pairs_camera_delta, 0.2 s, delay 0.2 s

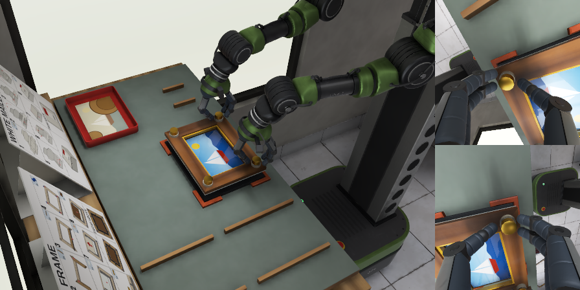R 2 -98 1405, 8 66 75, 91 -35 22, 30, tips 0 -24 145, 12 23 147, -12 23 146. L 109 39 1275, 9 70 71, -100 7 5, 31, tips 0 24 145, 12 -24 147, -12 -23 147. Base. Camera 1886, 5 -70 -71

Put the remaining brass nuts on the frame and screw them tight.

R: position x=-1 y=+0 z=+0 rotation rx=+0.0 ry=+0.4 rz=+0.3 grip=-8 thumb thumb_x=+0 thumb_y=+5 thumb_z=+0 index index_x=+0 index_y=-5 index_z=+0 middle middle_x=+0 middle_y=-5 middle_z=+0 | L: position x=+0 y=+0 z=+0 rotation rx=+0.0 ry=+0.4 rz=+0.3 grip=-17 thumb thumb_x=+0 thumb_y=-10 thumb_z=+0 index index_x=+0 index_y=+9 index_z=+0 middle middle_x=+0 middle_y=+8 middle_z=+0 | base forward=+0 left=+0 turn_left=+0.0
